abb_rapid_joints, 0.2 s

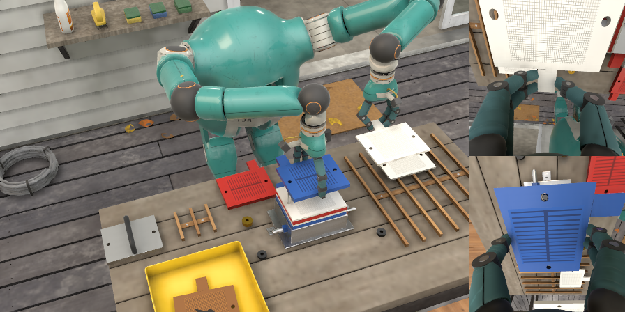R joints 131 39 -77 73 -76 96 64, 558 -3 179, 3 1 -100, -100 0 -3, 113, tips 0 -65 147, 12 65 148, -12 65 148. L joints 149 83 -103 113 -65 88 -33, 456 234 198, 3 3 -100, 0 -100 -3, 21, tips 0 19 145, 12 -19 146, -12 -19 146. Torso joints 371. Base. Camera 1437 -438 1146, -71 19 -68, 31 95 -5
T_ROB_R: MoveAbsJ [130.9,38.7,-77.5,73.3,-75.8,95.6,64.3], vmax, fine, tool0;
T_ROB_R: g_MoveTo 113.4;
T_ROB_R: Set_thumb [0.0,-65.3,147.0];
T_ROB_R: Set_index [11.5,65.2,147.8];
T_ROB_R: Set_middle [-11.5,65.2,147.7];
T_ROB_L: MoveAbsJ [149.4,82.8,-102.8,113.2,-64.6,88.2,-33.4], vmax, fine, tool0;
T_ROB_L: g_MoveTo 21.3;
T_ROB_L: Set_thumb [0.0,19.1,145.1];
T_ROB_L: Set_index [11.5,-19.3,145.5];
T_ROB_L: Set_middle [-11.5,-19.3,145.9];
Set_torso [370.6];
Set_base [0.0,0.0,0.0];

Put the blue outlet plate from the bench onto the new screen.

T_ROB_R: MoveAbsJ [130.3,38.9,-77.6,74.1,-76.1,95.0,64.8], vmax, fine, tool0;
T_ROB_R: g_MoveTo 98.8;
T_ROB_R: Set_thumb [0.0,-24.3,147.2];
T_ROB_R: Set_index [11.5,32.9,150.0];
T_ROB_R: Set_middle [-11.5,32.9,149.9];
T_ROB_L: g_MoveTo 6.3;
T_ROB_L: Set_thumb [0.0,-11.6,129.7];
T_ROB_L: Set_index [11.5,7.9,132.1];
T_ROB_L: Set_middle [-11.5,6.6,134.8];
Set_base [-0.1,0.0,0.0];
